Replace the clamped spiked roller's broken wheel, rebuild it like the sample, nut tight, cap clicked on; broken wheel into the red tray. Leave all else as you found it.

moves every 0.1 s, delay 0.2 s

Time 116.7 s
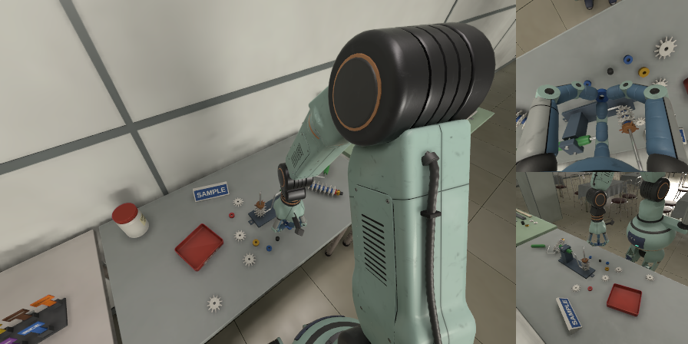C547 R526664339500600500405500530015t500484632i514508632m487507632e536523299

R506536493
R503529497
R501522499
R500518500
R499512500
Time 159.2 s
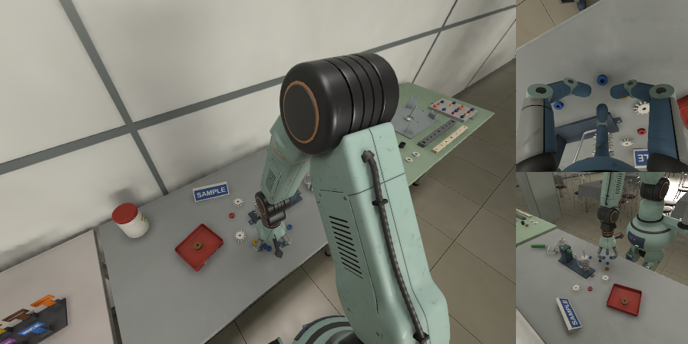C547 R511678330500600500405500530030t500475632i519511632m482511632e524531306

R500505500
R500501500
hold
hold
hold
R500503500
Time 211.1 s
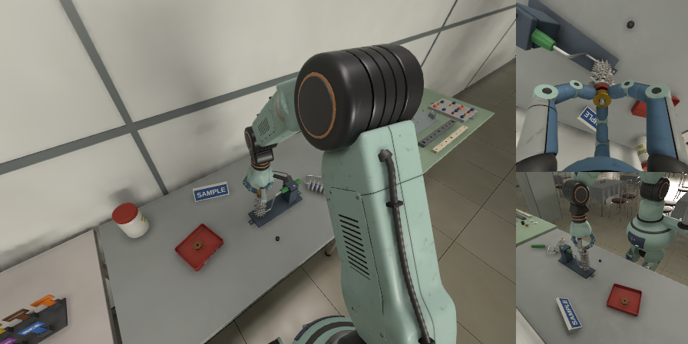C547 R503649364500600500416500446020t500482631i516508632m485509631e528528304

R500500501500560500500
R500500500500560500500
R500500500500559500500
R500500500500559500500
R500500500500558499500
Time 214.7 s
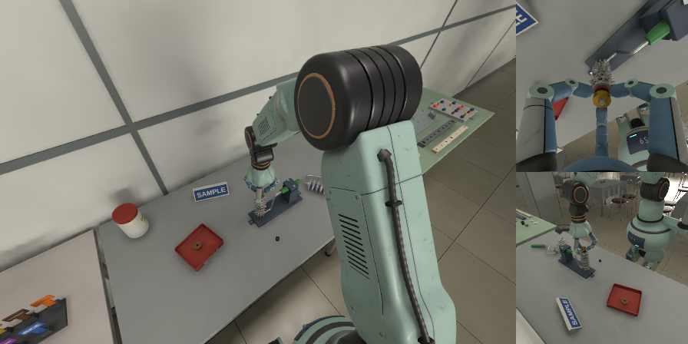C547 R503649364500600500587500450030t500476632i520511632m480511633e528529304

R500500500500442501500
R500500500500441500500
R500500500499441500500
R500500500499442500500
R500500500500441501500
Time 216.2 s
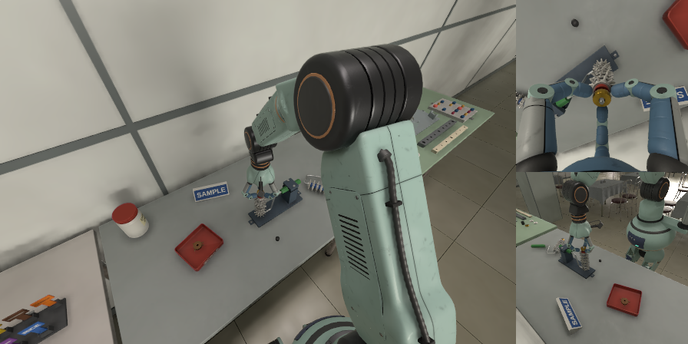C547 R503649364500600500408500539031t500476632i520511632m480512633e528528304

R500500500499442500500
R500500500500441500500
R500500500500441500500
R500500500500442500500t500505500i496498500m504497500
R500500500500442501500
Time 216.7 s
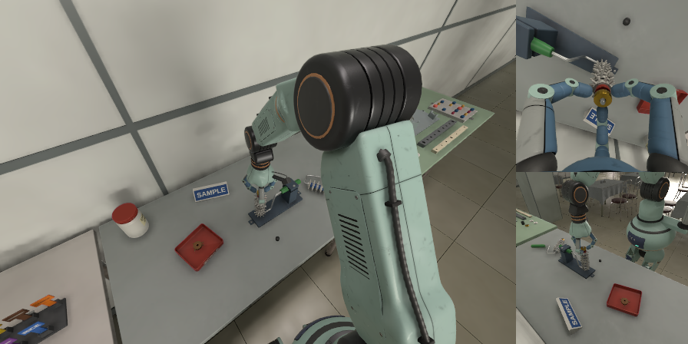C547 R503650364500600500423500436031t500476632i520511632m480512633e528529304

R500500500500446501500i496498500m504497500
R500500500500466500500t500503501i499500500m504497500
R500500500500488500500t500503501m501500500
R500500500t500499499i498498498m503499498
Rt500502497i493495496m506497496
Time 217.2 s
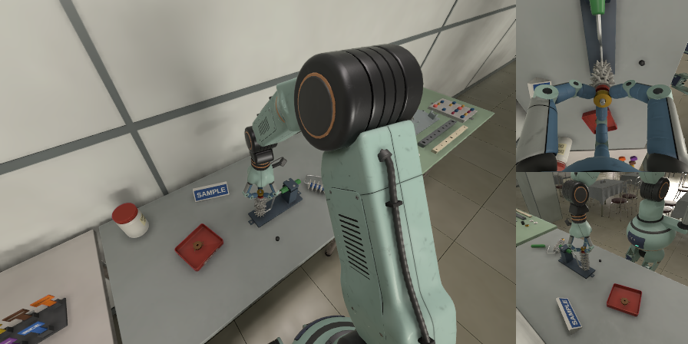C547 R503649364500600500506500400023t500481632i517510633m483509633e528528304

Rt500505496i490493494m510495493
Rt500506496i490494494m511495493
R500499501500504500500m510495494
R500499501500525499500t500505497
R500499500500546499500
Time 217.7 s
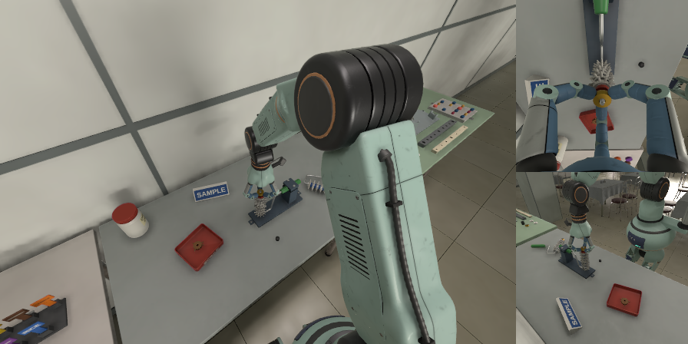C547 R503650364500600500508500400020t500482631i516509632m484509632e528528304

R500499500500556500500
R500499500500558500500
R500499500500559500500
R500500500500559499500
R500499500500558499500
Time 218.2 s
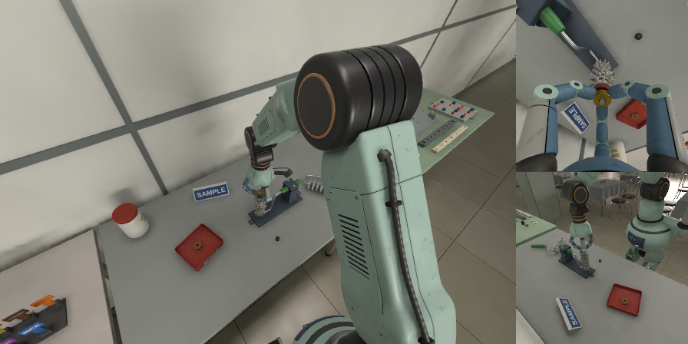C547 R503650364500600500435500424020t500482631i516509632m485509632e528529304

R500499500500559500500
R500500500501559500500
R500499500501559499500
R500499500500557499500
R500500500500559500500i490497494m508494494
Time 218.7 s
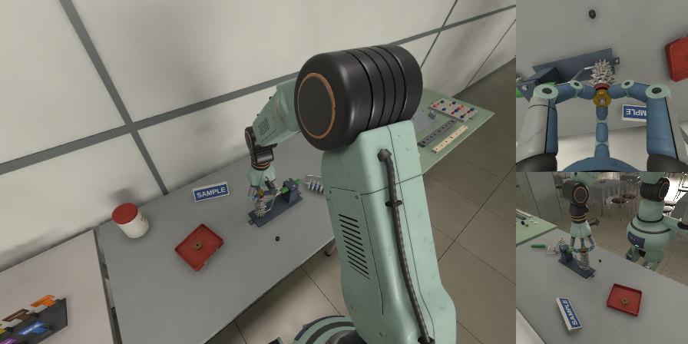C547 R503650364500600500403500523020t500482631i516508632m485509632e528529304

R500499500500558500500
R500499500500557500500
R500500500500558500500
R500499500501558499500
R500499500500559499500
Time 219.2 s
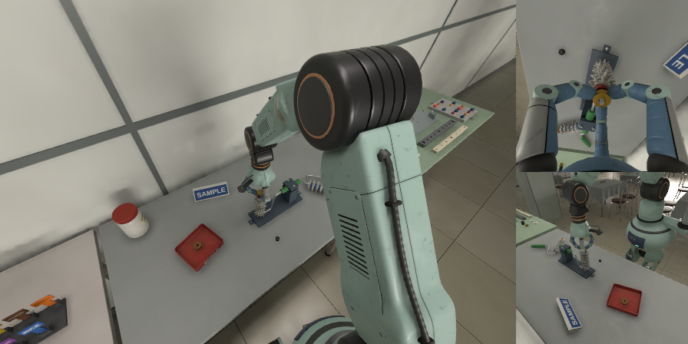C547 R503650364500600500475500597020t500482632i516509632m484508632e528529305

R499499501500557500500
R500499501501557500500
R500499500501558500500
R500499500500559500500
R500500500500558499500
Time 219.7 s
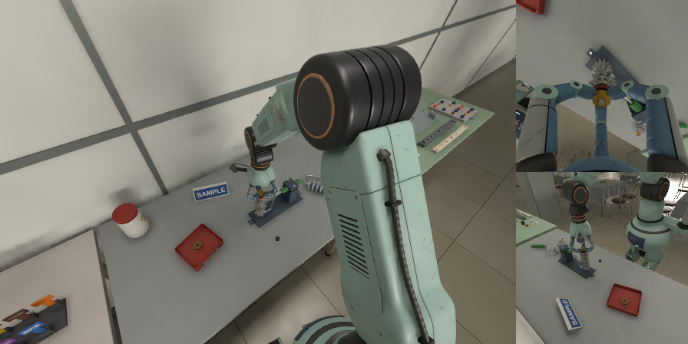C547 R503650364500600500573500568020t500482632i515509632m484507632e528529305

R500500500500558499500
R499499501500558500500i492495495
R500499501500559500500
R500499500501553499500
R500499500500534499500
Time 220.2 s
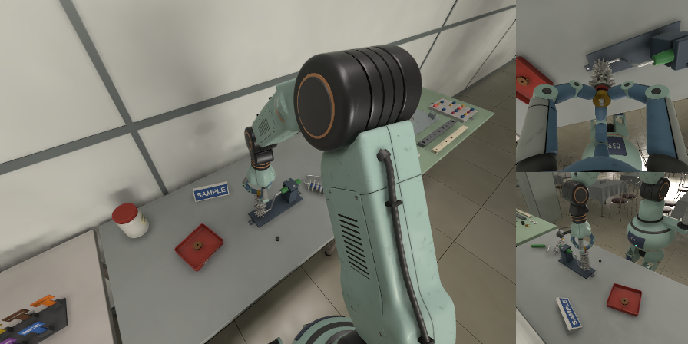C547 R503650364500600500594500466020t500482631i515509632m484508632e528529305

R500499501500513500500
hold
hold
Rt500504497i493497496m507496495
Rt500501499i498499499m503499499
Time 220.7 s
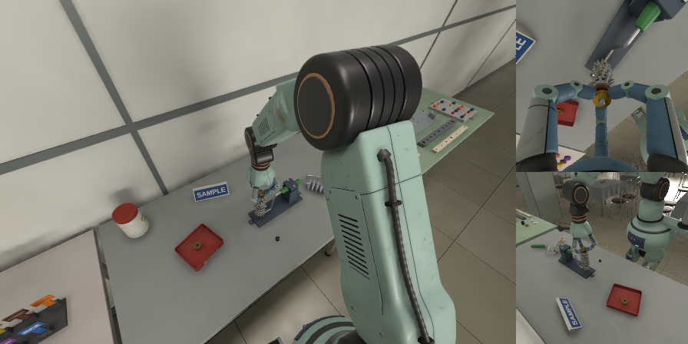C547 R503650364500600500564500423020t500482631i515509632m484508632e528529305

Rt500499500i501500500m499500500
Rt500497500i503501500m498501500
R500500500t500496500i503502500m497502500
Rm498501499
hold
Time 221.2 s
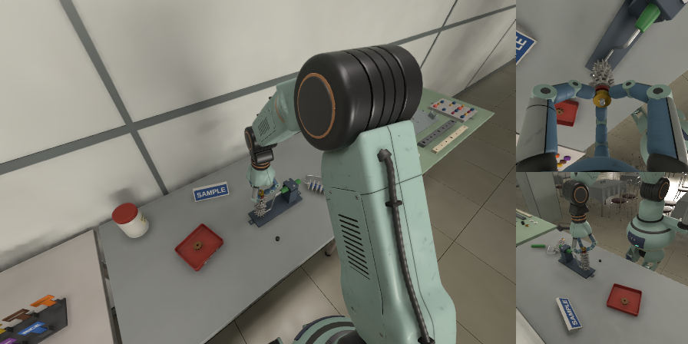C547 R503650364500600500565500424025t500480631i517510632m482509633e528529304

Ri502501500m499501500
R500500500500496500500t500499501
R500500500500476500500
R500500500500454500500m500501500
R500500500500445500500
R500500500499442500500
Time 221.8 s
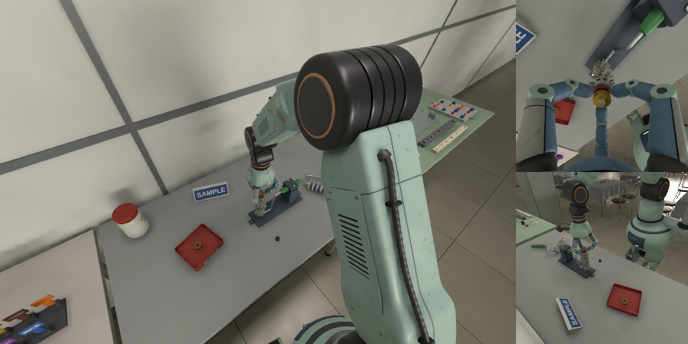C547 R503650364500600500576500435030t500477632i520512633m480511633e528529304

R500500500499442500500
R500500500500441501500
R500500500500441501500
R500500500499443500500
R500500500499442500500
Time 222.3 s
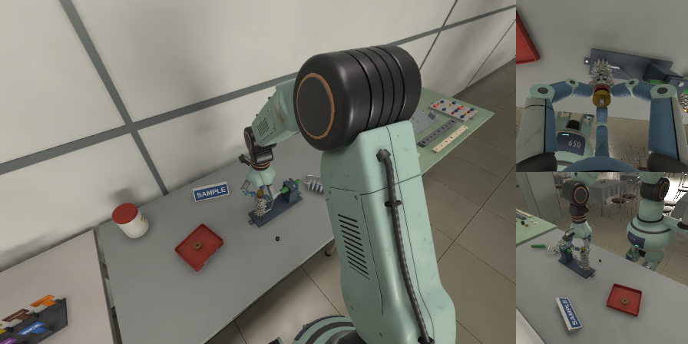C547 R503650364500600500594500535031t500477632i520512633m480512633e528529304

R500500500500441501500
R500500500500443501500
R500500500500442500500
R500500500499441500500
R500500500499442500500
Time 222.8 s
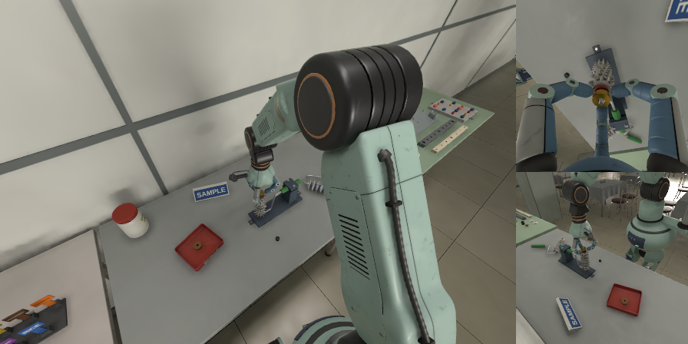C547 R503650364500600500514500599031t500477632i520512633m480512633e528529304

R500500500500441501500
R500500500500443501500
R500500500500442500500
R500500500500441500500
R500500500500442500500
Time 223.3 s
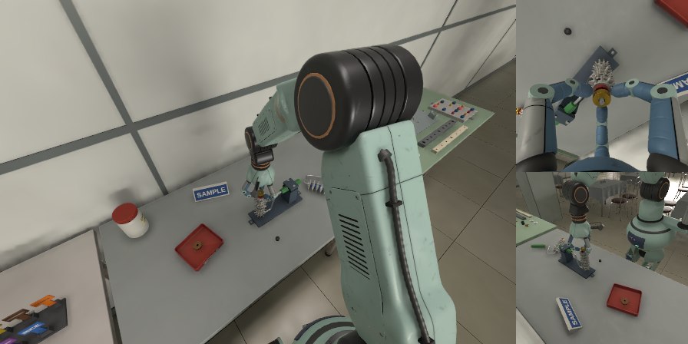C547 R503650364500600500419500558031t500477632i520512633m480512633e528529304

R500500500500441500500
R500500500499442500500
R500500500499443500500
R500500500500441501500
R500500500500442501500t500505500i496497500m504498500
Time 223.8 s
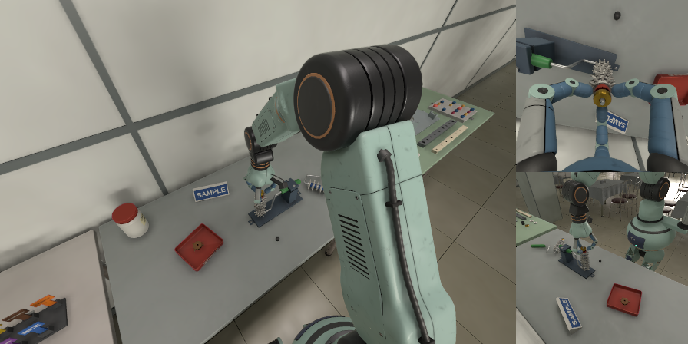C547 R503650364500600500411500455031t500477632i520512633m480512633e528529305

R500500500500442500500
R500500500500445500500t500505500i496497500m504498500
R500500500500466500500t500503500i495498500m504497500
R500500500500488500500t500500499i498499498m502499498
R500500500500498500500t500502498i494497496m506497496
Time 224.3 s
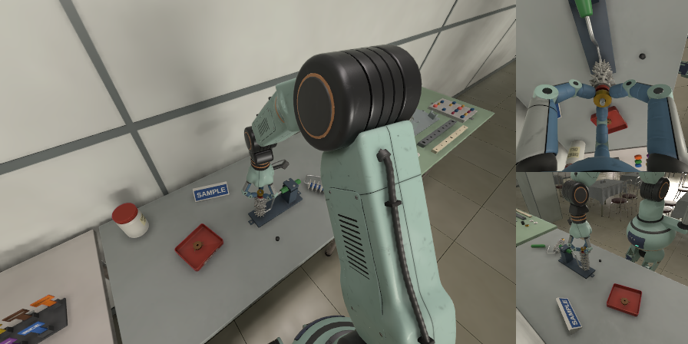C547 R503650364500600500497500400023t500481633i517510633m483510633e528529305

Rt500505496i491494493m510495493
hold
hold
R500499501500524500500
R500499501500548500500
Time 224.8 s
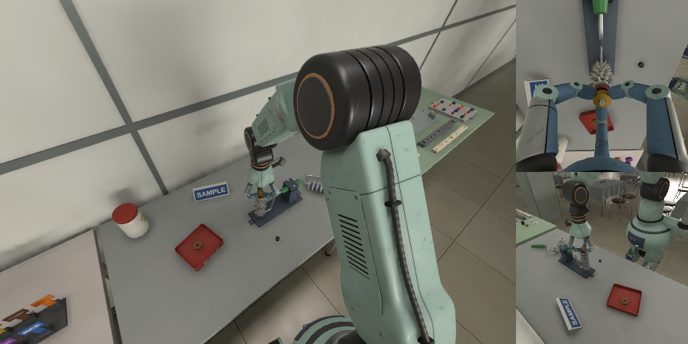C547 R503650364500600500508500400020t500482631i516509632m484509632e528529305

R500499500500559500500
R500499500501560500500
R500499501500559499500
R500499500500558499500
R500500500500558500500
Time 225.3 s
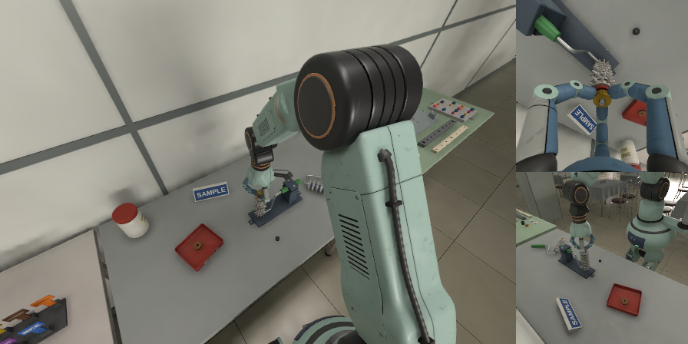C547 R503650364500600500427500432020t500482631i516508632m485509632e528528304

R500499500500558500500
R500499500500558499500
R500500500500558499500
R500499500500559500500
R500499500501558500500
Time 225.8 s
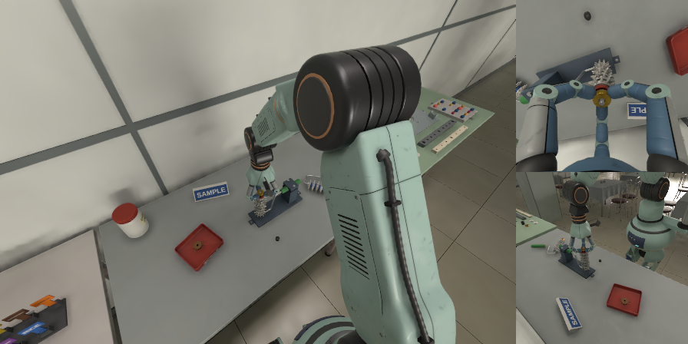C547 R503650364501600500405501532020t500482632i516508632m485509632e528529305

R500499500501558500500
R500499500500559500500
R500499500500559500500
R500499500500558499500
R500499500500559499500
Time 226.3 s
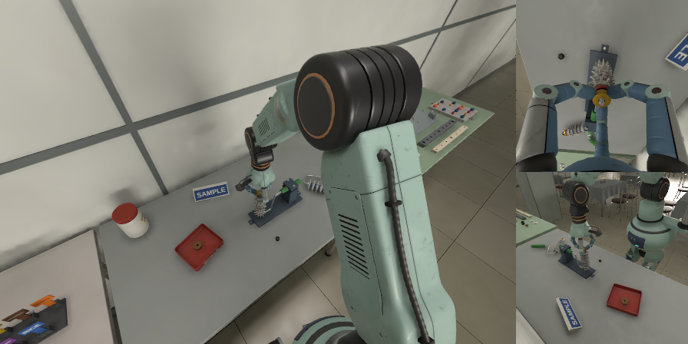C547 R503650364500600500484500599020t500482632i516508632m485508632e528529305

R500499500500559500500
R500499500501559500500
R499499500501558499500
R499499501500558499500
R500500501500558500500
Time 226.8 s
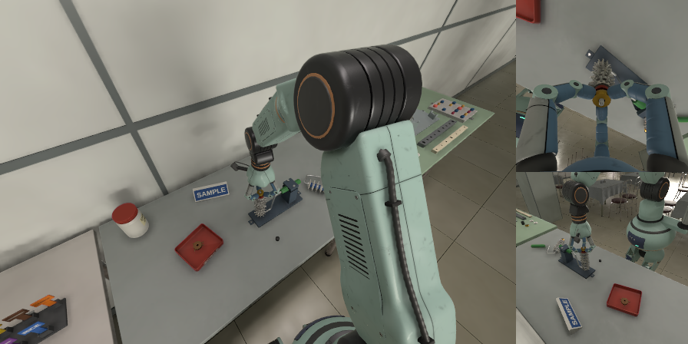C547 R503650364500600500581500559020t500482632i516508632m485509632e528529305

R500499501501558500500
R500499500501558500500
R499499501500559500500
R499499501500554499500
R500499501500534499500
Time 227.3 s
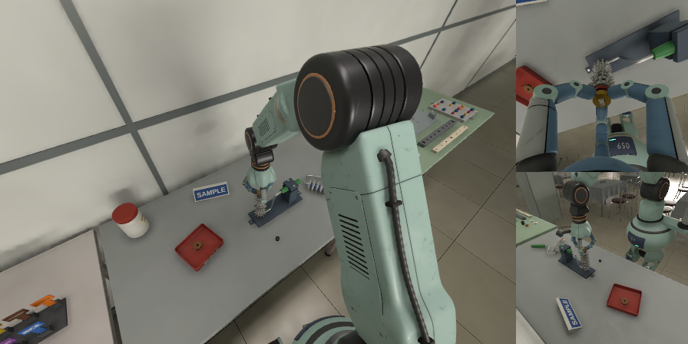C547 R503650364500600500590500456020t500482631i516508632m484509632e528529305

R500499501500513500500
hold
Rm508494494
Rt500504498i494497496m506496496
Rt500501499i498499499m502499499
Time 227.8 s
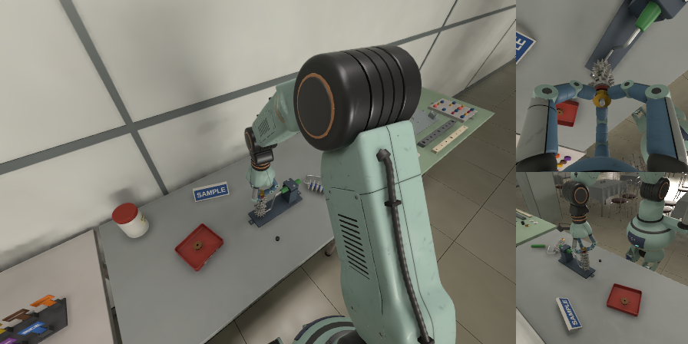C547 R503650364500600500564500423020t500482631i516508632m484509632e528529305

Rt500499500i501500500m500501500
Rt500497500i503501500m498502500
R500500500t500496500i503501500m497502500
hold
hold
Ri501501500
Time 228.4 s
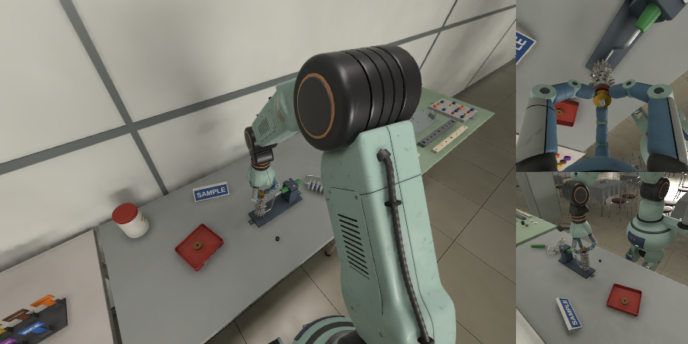C547 R503650364500600500565500424026t500479632i518510632m481511633e528529305

R500500500500496500500t500499501i501501500
R500500500500476500500
R500500500500454500500
R500500500500444500500
R500500500499442500500
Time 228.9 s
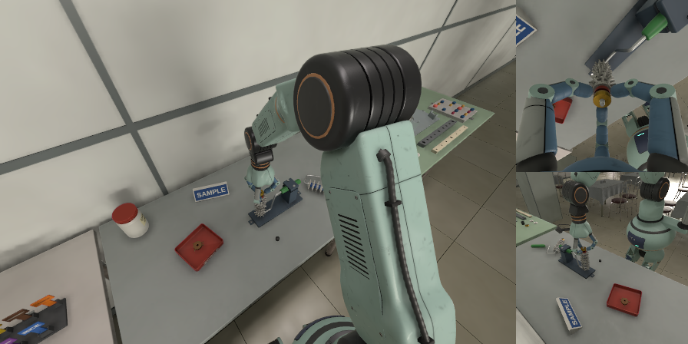C547 R503650364500600500581500442030t500477632i520511632m480511633e528529305

R500500500499442501500
R500500500500442501500
R500500500500441501500
R500500500500442500500
R500500500500443500500
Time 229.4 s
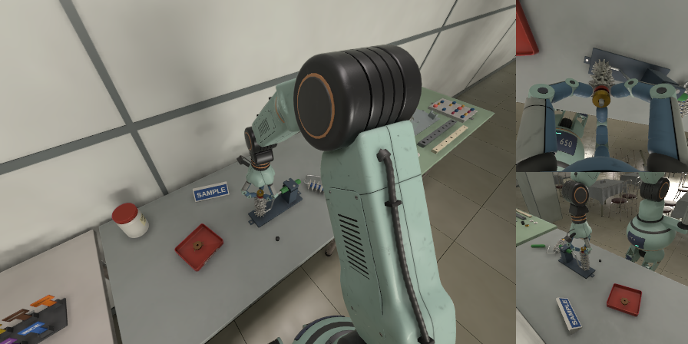C547 R503650364500600500589500545030t500477632i520511632m480511633e528529305

R500500500499443500500
R500500500499441500500
R500500500500442501500
R500500500500442501500
R500500500500441500500
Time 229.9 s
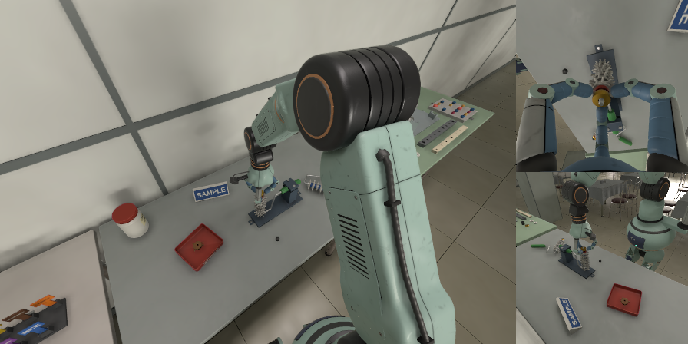C547 R503650364500600500503500600030t500477632i520511632m480511633e528529305

R500500500499441500500
R500500500499441500500
R500500500500442500500
R500500500500441501500
R500500500500442501500
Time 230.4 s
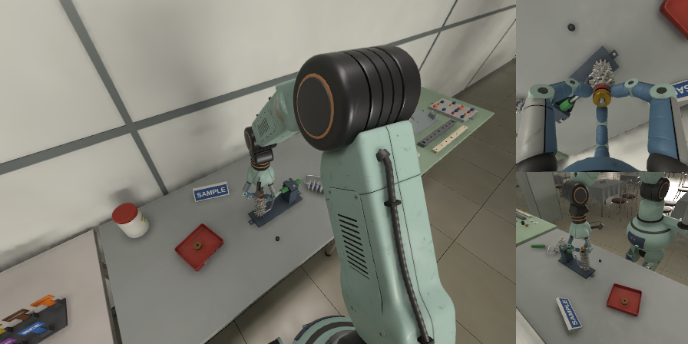C547 R503650364500600500412500548030t500477632i520511632m480511633e528529305

R500500500500442500500
R500500500500441500500
R500500500500441500500
R500500500500442500500
R500500500499442500500t500505500i496498500m504498500
